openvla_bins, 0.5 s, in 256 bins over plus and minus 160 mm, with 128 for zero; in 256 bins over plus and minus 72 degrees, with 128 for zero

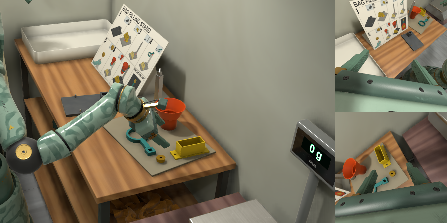R -16 65 1503, 53 48 70, 18 75 -64, 75. L -515 -461 1992, 67 73 13, -39 50 -77, 110. Camera 1003, 8 -85 -52

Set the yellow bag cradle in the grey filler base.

166 132 202 110 119 107 165 128 128 128 128 128 128 255
